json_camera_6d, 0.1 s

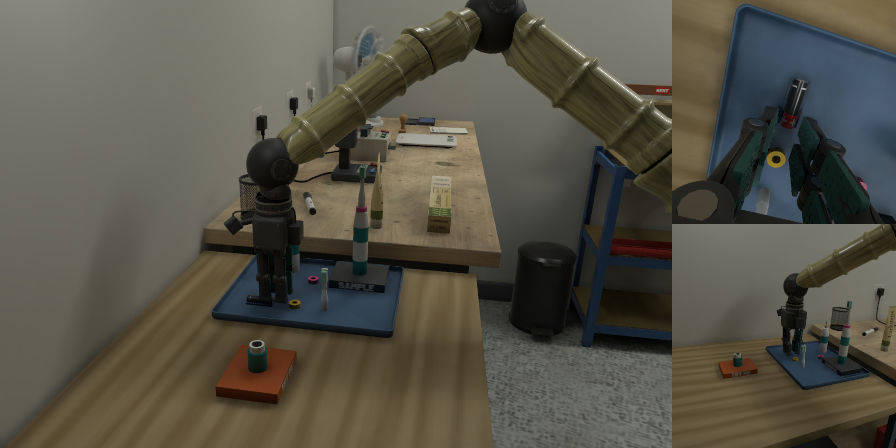R -109 116 1035, -1 93 36, 19 -35 92, 24. Camera 514, 1 -94 -35
{"arm": {"position": [-0.109, 0.116, 1.035], "rotation": [-0.983, -0.077, 0.169, 0.186, -0.348, 0.919], "gripper": 0.024}}

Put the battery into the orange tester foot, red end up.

{"arm": {"position": [-0.108, 0.125, 1.040], "rotation": [-0.983, -0.079, 0.168, 0.185, -0.347, 0.920], "gripper": 0.024}}
